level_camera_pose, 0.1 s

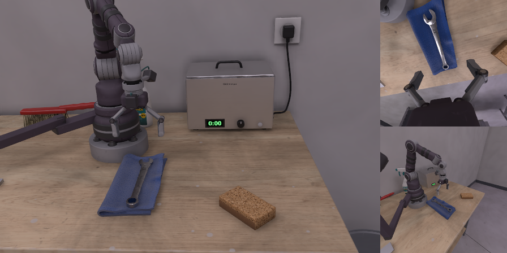R -134 353 740, 0 100 0, 100 0 -7, 92. Camera 497, -2 41 91, 100 5 0
R467588435500600500600500493092

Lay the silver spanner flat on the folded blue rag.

hold
